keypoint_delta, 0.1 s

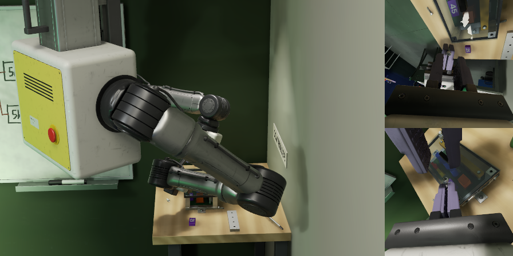R -36 791 1691, 34 51 79, 84 22 -50, 2. L -7 735 1716, -36 91 -22, 84 21 -50, 21. Base. Camera 884, -1 34 94, 100 2 0

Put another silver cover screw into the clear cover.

R500500500504501498496499503 L498504499 B500500500
